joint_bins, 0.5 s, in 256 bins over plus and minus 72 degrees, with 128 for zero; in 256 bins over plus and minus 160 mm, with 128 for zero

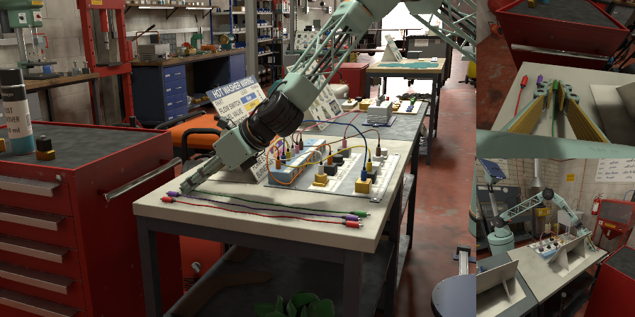R joints 27 55 81 -83 38 119, 897 -684 887, 15 -77 -62, -98 -20 0, 13. Torso joints 46. Base. Camera 1791 190 1315, -75 -59 -28, -61 79 -3

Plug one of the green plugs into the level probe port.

127 124 128 133 129 122 0 128 128 128 128
